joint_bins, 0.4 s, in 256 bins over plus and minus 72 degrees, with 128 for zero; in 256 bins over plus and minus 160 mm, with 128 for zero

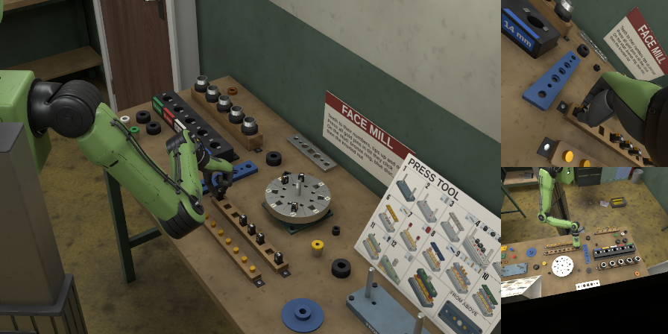R joints -11 37 107 -85 63, 374 -432 845, -14 -8 -99, 57 -82 -2, 3, tips 15 33 124, 16 58 126, 6 44 65, -10 42 57. Torso joints 783. Base. Camera -1043 -579 2063, 78 3 -62, 4 -100 -1

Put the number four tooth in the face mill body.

128 128 128 128 128 0 128 128 128 128 128 128 128 129 127 128 129 127 153 128 128 128
